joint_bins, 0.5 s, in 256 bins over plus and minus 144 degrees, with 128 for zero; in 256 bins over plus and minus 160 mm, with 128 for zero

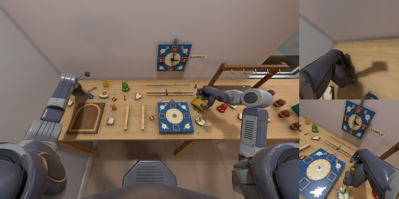R joints 81 30 -59 112 58 -87 -3, 435 -266 991, -1 34 -94, 98 17 6, 19, tips 17 23 107, 17 71 107, 6 43 74, -9 40 66, -21 39 59. L joints 46 55 -57 43 19 -54 44, 626 505 849, 0 0 -100, -71 -71 0, 15, tips 17 -26 106, 17 -68 108, 6 -43 75, -10 -40 66, -22 -40 59. Torso joints 637. Base. Head 0 55. Camera 106 0 1487, 57 0 -82, 0 -100 0

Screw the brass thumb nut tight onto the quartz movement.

128 128 128 128 128 128 128 51 128 128 128 128 128 128 128 128 128 128 128 128 128 128 128 128 128 128 127 128 129 128 21 129 124 129 129 132 128 128 128 128 128 128 128 128 128 128 128 128 128 128 128 128
